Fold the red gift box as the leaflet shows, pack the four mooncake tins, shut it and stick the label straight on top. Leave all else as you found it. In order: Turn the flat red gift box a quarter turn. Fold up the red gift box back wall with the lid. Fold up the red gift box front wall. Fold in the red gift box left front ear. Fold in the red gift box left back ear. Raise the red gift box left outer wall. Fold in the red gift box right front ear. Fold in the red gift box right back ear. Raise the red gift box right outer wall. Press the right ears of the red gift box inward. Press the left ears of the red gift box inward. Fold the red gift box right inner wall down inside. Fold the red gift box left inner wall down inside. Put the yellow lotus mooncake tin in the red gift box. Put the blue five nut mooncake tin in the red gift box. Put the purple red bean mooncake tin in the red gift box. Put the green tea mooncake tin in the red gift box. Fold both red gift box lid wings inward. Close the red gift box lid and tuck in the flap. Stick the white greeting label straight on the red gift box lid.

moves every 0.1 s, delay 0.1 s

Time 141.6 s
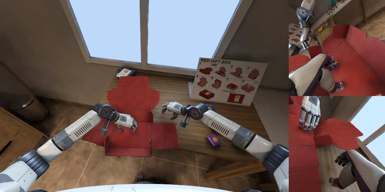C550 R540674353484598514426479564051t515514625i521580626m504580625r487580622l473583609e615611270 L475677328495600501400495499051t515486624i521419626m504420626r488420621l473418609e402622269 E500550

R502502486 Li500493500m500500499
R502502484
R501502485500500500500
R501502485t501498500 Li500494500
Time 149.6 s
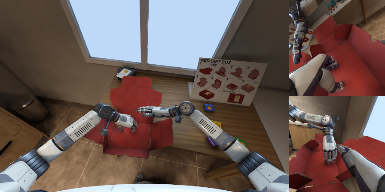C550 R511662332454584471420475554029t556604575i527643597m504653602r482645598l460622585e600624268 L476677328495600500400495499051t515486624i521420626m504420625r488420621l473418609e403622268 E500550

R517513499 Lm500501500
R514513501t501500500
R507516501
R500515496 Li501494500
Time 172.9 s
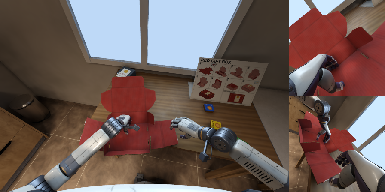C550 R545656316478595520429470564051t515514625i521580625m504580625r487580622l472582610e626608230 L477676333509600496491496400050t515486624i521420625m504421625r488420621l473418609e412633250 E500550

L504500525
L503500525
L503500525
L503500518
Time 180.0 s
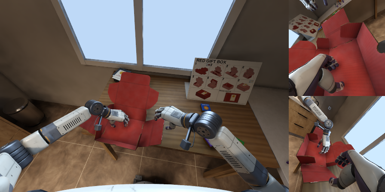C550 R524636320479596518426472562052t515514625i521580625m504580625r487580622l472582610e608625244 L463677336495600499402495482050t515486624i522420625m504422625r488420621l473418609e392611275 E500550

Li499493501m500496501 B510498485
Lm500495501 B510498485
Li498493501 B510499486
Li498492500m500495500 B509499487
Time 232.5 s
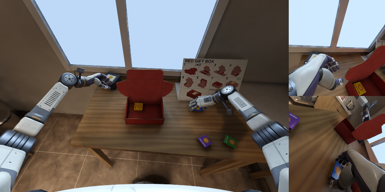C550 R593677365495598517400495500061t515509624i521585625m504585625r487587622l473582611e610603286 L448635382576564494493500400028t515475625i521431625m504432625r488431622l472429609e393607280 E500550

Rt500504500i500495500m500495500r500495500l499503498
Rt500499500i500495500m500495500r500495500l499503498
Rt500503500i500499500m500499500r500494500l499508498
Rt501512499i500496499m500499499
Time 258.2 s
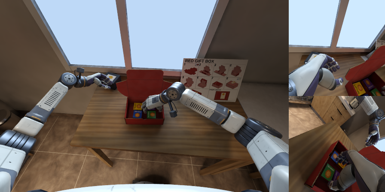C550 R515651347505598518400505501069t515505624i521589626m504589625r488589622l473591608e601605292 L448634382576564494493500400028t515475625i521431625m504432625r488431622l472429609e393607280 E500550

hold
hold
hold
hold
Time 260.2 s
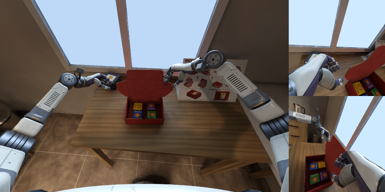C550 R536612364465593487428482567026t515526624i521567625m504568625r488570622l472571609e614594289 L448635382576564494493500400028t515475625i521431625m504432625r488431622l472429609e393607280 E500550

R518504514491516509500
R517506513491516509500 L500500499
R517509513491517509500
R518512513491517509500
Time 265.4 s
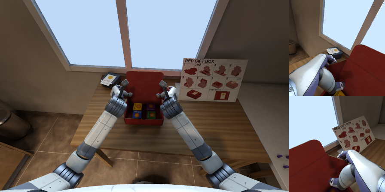C550 R527635367456564563582500558060t515512624i521588624m504585624r488584622l472583609e574636261 L476634368546564561580500440059t515488625i521411624m504415625r487416622l472417609e431636260 E500550

R492500496499496500500i500494501l500503500 L507500495499504500500m500503500e497500500
R495499496498490499500m499496500r500498500 L504500496498510502500r501500500
R497499495496482497500i500496500r500495501l500499500 L502499496496518503500i500504500m501504500r500503501
R501499496494473495500i501494500m500495499r500494501 L498499497494526504500i501506500m501505500r500504501
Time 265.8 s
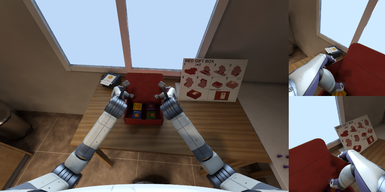C550 R526634365452566558577500564059t515511624i520587625m504585626r488587621l472586609e575636261 L478634367549566557576500434058t515488625i520414625m504416625r488414621l473415609e429636261 E500550

R504498497492465494500i501492500m500495499e558473518 L495498497492535506500i501507500e442472519
R507498498491459494500i501490500m501495499e566461524 L492498498491540507500i501508500r500502500e435461525
R509497500490457494500i501489500 L490498500490543507500i501509500m500501500
R512497501495457494500i502488500m501500500 L487497502495543506500i502510500m499499500
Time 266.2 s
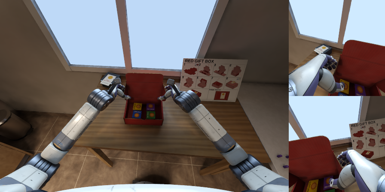C550 R528634364440575526543503590057t515511624i520587625m504580625r488582622l473584609e595627267 L475634365561575525541497409056t515488625i520414625m505420625r487417622l473415609e409627267 E500550

R514497502504459495500i502487500m500502500 L485497503505541505500i502511500m499498500
R516496504513463497500 L483496505514537502500
R518495507519467499500i503492500 L481495508519533500500i503507500m500499500
R522495512521472500500 L478495513521528500500i502503500
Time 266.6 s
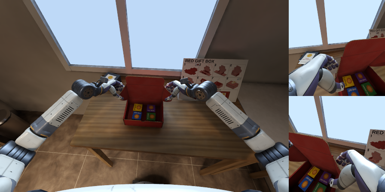C550 R535633364439579500489491599052t515511624i521575625m504581625r488582622l473584609e614610272 L469633365562579498486509401052t515488625i521424625m504418625r488418622l473415609e391610273 E500550

R523496519520475500500i501503500 L479496519520524500500i501500500
R519496525518478500500i499506500 L483496525518522500500i500496500
R511496529516480500500i499507500 L490495529516520499500i499494500
R503495527512485500500 L497494527512516499500
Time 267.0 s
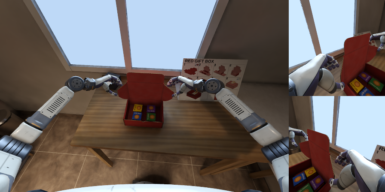C550 R542631372438579500461469586054t515511624i521580625m504581625r488582622l473584609e613608277 L462631374562579499459532415053t515488625i522421625m504418625r488418622l473415609e393609278 E500550

R496493522508490500500 L504493522508510500500i499497500
R494493515505495500500 L506493514505505500500
Rt500501500 L505496506
Rt499502500
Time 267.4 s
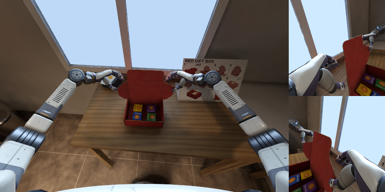C550 R540629379438579501453462580056t515511624i521581625m504581625r488582622l473584609e608608282 L463629380562578499451538422054t515488625i521419625m504418625r488418622l473415609e399608284 E500550

L500500500
R500500500
hold
hold
R505500499
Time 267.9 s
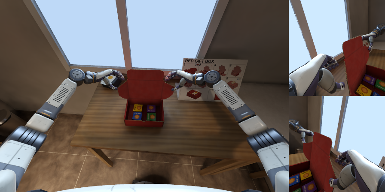C550 R540629379438579501453462580055t515512624i521581625m504581625r488582622l473584609e608608283 L464629380562578500451538422054t515488625i521419625m504418625r488418622l473415609e399609285 E500550

R511500499
R515500498
R514500498
R510500499
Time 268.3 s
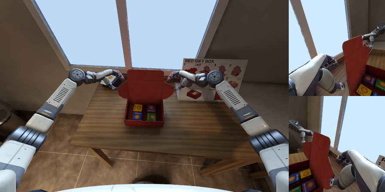C550 R544629378438579501453462580054t515512624i521581625m504581625r488582622l473584609e609608282 L464629380562578500451538422054t515488625i521419625m504418625r488418622l473415609e399609285 E500550

hold
Rt501500500
hold
hold
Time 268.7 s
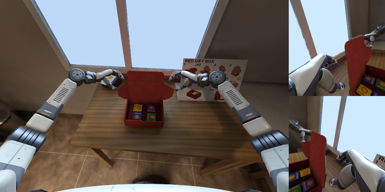C550 R546629378438579501453462580054t515512624i521581625m504581625r488582622l473584609e610608281 L464629380562578500451538422054t515488625i521419625m504418625r488418622l473415609e399609285 E500550

R492501502500501500500 L503500499500501500500
R484501504500503500500 L506500498
R479501501 L508500497500502500500
R481500496 L508500496
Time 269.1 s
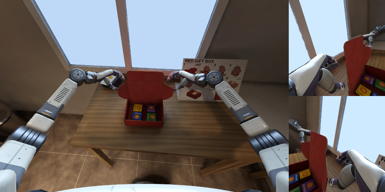C550 R541629379438579502455462581054t515512624i521581625m504581625r488582622l473584609e608608282 L465629380562579499450538422054t515488625i521419625m504418625r488418622l473415609e400609285 E500550

R485500489 L508500496500502500500
R488499486 L510500496
R486499489t500499500 L514499497
R482500494 L518499497
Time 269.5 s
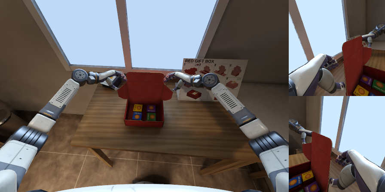C550 R537629375438579503455462581054t515512624i521581625m504581625r488582622l473584609e609609281 L468629378562579498449538423054t515488625i521419625m504418625r488418622l473415609e400609285 E500550

R479500498 L519500497
R480500498 L518501496
R483500493501500500500 L515501492501500500500
R486501488503500500500t503502500 L513501487503500500500
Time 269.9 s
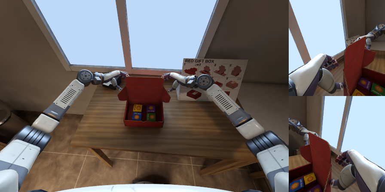C550 R529629373439579503455462581056t512510624i521581625m504581625r488582622l473584609e607610281 L476629376562579498448538423055t513489624i521419625m504418625r488418622l473415609e402611285 E500550

R490504481506501500500t504502500 L509503480506500500500
R493506476508501500500t505503500 L505506474508500499500t504499500
R496509473509500500500 L501510473509500499500
R497510476509500500500t506502501 L500511477509500499500t505498500
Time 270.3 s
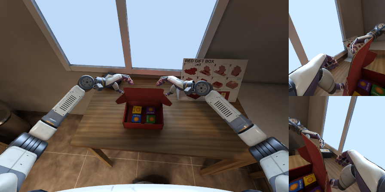C550 R526630367439579509455456578055t513512624i521581625m504581625r488582622l473584609e609612277 L478630370562579504448544427055t513489624i521419625m504418625r488418622l473415609e400613280 E500550

R498509484506500500500 L501509485506500499500
Rt506499501 L502507493t505501500
Rt506498500 Lt506501500
Rt506498500 L502505500500500500500
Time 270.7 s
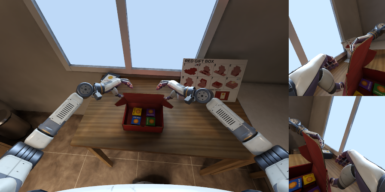C550 R526632363439578515455451574053t514513624i521581625m504581625r488582622l473584609e611614270 L477632366562578510448550430053t513487624i521419625m504418625r488418622l473415609e398616273 E500550

Rt506498500 Lt506501501
hold
R497504500t506498501 L502503500t506502501
R497504503 L502503502 B497500499
R496504506 L501503505 B494500498
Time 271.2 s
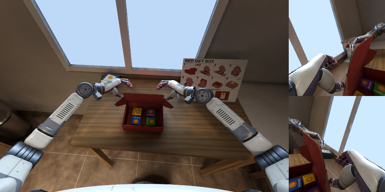C550 R526632363439578515454451574054t515512624i521581625m504581625r488582622l473584609e611614271 L477632366561578510448550430053t514487624i521419625m504418625r488418622l473415609e398616274 E500550

R495504509500499501500 L500503507500499499500t506502501 B491501497
R494504510t505498500 L499503508 B489501496
R492504513 L498503511500498499500 B487501495
R492504515500500500500 L498504513 B486501495
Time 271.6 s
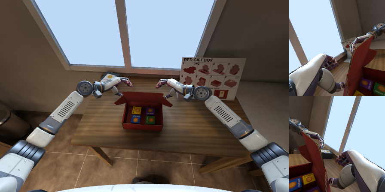C550 R525632366439578514454451574054t516512625i521581625m504581625r488582622l473584609e609614273 L476632369562578510448550430055t515488625i521419625m504418625r488418622l473415609e399616275 E500550

R493503517500499500500 L497503514 B485501495
R493503517t504500500 L497503514500499499500 B485501495
R493503515 L497503513499498499500t505499500 B485501495
R493503513500500501500 L497503512 B487501495
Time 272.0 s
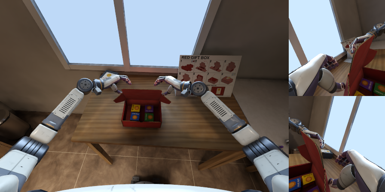C550 R523632372439578513452451573056t516511624i521581625m504581625r488582622l473584609e604615279 L474632374562578511449550430056t515490625i521419625m504418625r488418622l473415609e401615278 E500550

R494503511 L498503510t505499499 B489500496
R495503510500499501500t504500500 L499503508 B492500497
R496503507 L501502506500499500500t505498500 B495501499
Rt503501500
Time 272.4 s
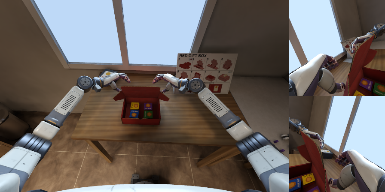C550 R522632377439578513452451572056t516511624i521581625m504581625r488582622l473584609e601615283 L473632378562578511450549429056t515490624i521419625m504418625r488418622l473415609e403615281 E500550

Rt503502501 Lt504497500
Rt503503501 L501502500
R498503500t503504501 Lt503496500
hold
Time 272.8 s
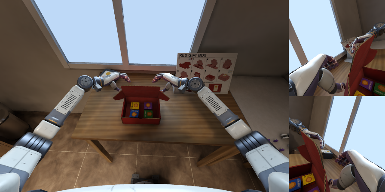C550 R521632378439578512451451572057t515509625i521581625m504581625r488582622l473584609e600614283 L473632379561578511450549429056t516490624i521419625m504418625r488418622l473415609e403615281 E500550

Rt503504500 Lt503495500
Rt503505500
Lt502495500
Rt504505500
Rt504505500
Rt504506500
R499502499501501500500 L499502499501500499500
R508501491503502501500 L490501491503500498500t502495501
R517500483505503501500 L479500483505500498500
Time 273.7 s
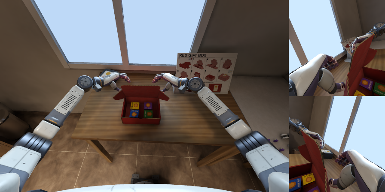C550 R522632377439578513451450572055t515512625i521581625m504581625r488582622l473584609e601615282 L472632378561578512450550429054t516487624i521419625m504418625r488418622l473415609e402615280 E500550

R523499481 L474499481504500499500
R522497484 L476498484501500500500t499501500
R517499489499500500500t500498499 L484500489t499503500
R511502493t499497499 L490503494498500500500t498504499
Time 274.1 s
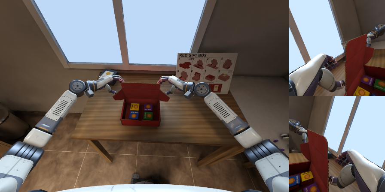C550 R529632372439577518454447571050t518517625i521581625m504581625r488582622l473584609e607615275 L465632373562577515451553431050t517483625i521419625m504418625r488418622l473415609e398616274 E500550

R501505493t499496499 L499504494t499504499
R492505491t499495500 L505503493t499504499
R485503491499500500500 L512502493
R483501494t499496501 L516501495499500500500t500502500
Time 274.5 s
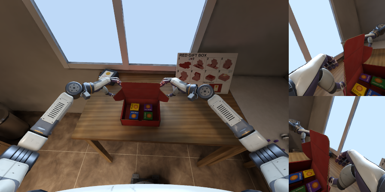C550 R530633368439577517454448572052t516514624i521581625m504581625r488582622l473584609e609615272 L463633369562577514451552430054t515487624i521419625m504418625r488418622l473415609e396616270 E500550

R482501498 L518501498
R483502500 L517502499
R484503497 L515503496t502498501
R486504494t502502500 L513503493501500500500
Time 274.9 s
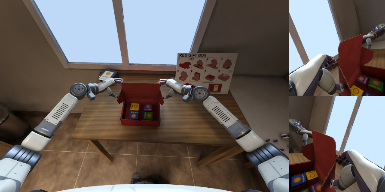C550 R524634367439578516453449572058t514508624i521581625m504581625r488582622l473584609e607616273 L469633369562577513451551430057t514491624i521419625m504418625r488418622l473415609e397617271 E500550

R490503494501500501500t503503500 L509503493t502497501
Rt503504500
Rt504504500 Lt503497500
L501501500500500499500t504497500
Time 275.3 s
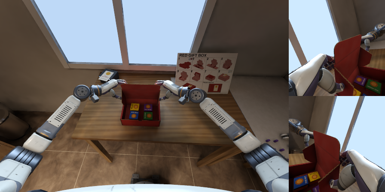C550 R521634365439577516453448572057t513509624i521581625m504581625r488582622l473584609e606617273 L473634367562577514451552430056t513489625i521419625m504418625r488418622l473415609e398618270 E500550

Rt505504501
hold
Lt504498500
Rt505503500
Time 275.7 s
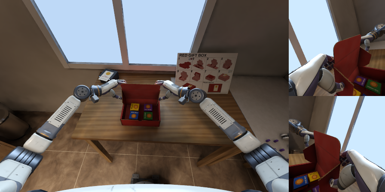C550 R520634365439577516454448572055t514511625i521581625m504581625r488582622l473584609e606617273 L473634366562577514451552430054t514488625i521419625m504418625r488418622l473415609e398618270 E500550

hold
Lt504498500
Lt504499500
R499502497 L500502498501500500500
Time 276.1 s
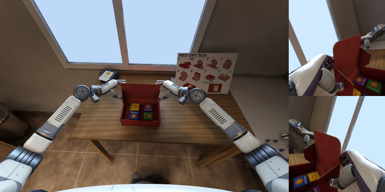C550 R520635365439577516454448572054t515512625i521581625m504581625r488582622l473584609e606617272 L473634366562577514451552430054t515487624i521419625m504418625r488418622l473415609e398618270 E500550

R498509490504501500500 L500508492504501500500
R498515483507502500500 L500515486507501500500
R498519480510502500500 L500519482509501499500t503500500
R499519480511501500500 L500520481511500499500t502500500
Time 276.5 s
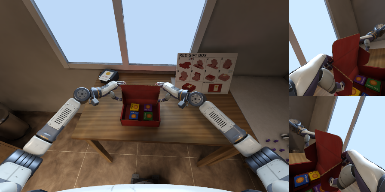C550 R520637362439577520454445570054t517513624i521581625m504582625r488582622l473584609e606619269 L472637364562577516450555433053t516487624i521419625m504418625r488418622l473415609e398620267 E500550

R499521481511500499500 L500521481511500499500
R499523483511500499500t501500500 L499523483511500500500t501500500
R501522485511500500500i500499501 L498522485511500500500
R502521487510500500500t500499500 L496522487511500500500t500501500
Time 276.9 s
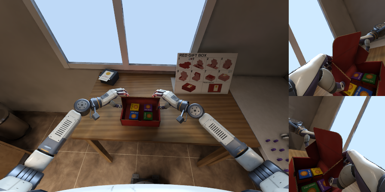C550 R520645356440573531454436561054t517513625i521583625m504582625r488582622l473584609e606624259 L472644358563573527450564442054t517487624i521418625m504418625r488418622l473415609e401626256 E500550

R504519490509500500500 L495519490509500499500
R504515493508500499500 L496515493507500499500t500501500
R503509496i500497500 L497508497504500500500i500502501
Rt501500500
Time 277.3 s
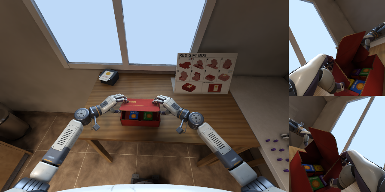C550 R521651352439569540454429553056t516512624i521584626m504582625r488582622l473584609e598631249 L471651354564568536451572451056t516489624i521417625m504418625r488418622l473415609e407631249 E500550

Rt500501500i500496500 Li500503500
Lt499500500
Ri500495499 Lt499503500i500500499m500497500r500497500l500498500
R506493500497498495500t500500499 L500499500497499508500t499515500i500486500m500485500r500485500l499487497e481489505
R514484499494495488500t500499500 L499497499494499518500t500520500i500475498m500478500r500477500l499481493
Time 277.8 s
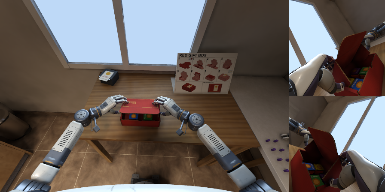C550 R521652352440568541454428552055t515512624i521583626m504582625r488582622l473584609e597631248 L470652354563568537450572452056t515489624i521417625m504418625r488417622l473415609e408632248 E500550

R521475497492493482500t500501500 L498494497492498526500t500523499m500480500
R520474495490493481500t500500501i500497500 L497494496491498528500t500523495i500490498m500488499r500489499
R514472491489493481500i500498500 L498490496491497528500t500508498
R507470486489493480500 L498489497491497529500t500502500
